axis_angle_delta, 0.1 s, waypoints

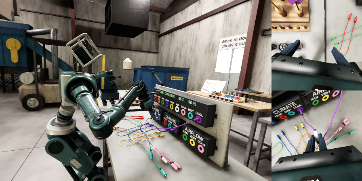R 453 -379 193, 48 -7 -88, -16 -99 -1, 14. L 396 386 223, 36 -9 -93, -25 -97 0, 110. Base. Camera 77 -1038 469, 35 92 -16, 94 -35 5

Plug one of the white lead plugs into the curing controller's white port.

right position: 6.7 3.3 3.2; rotation: 0.00 -0.10 1.00 2.3; gripper: 0.0
left position: 0.1 0.0 0.1; rotation: -0.89 -0.27 -0.37 0.1
base: 0.0 0.0 0.0
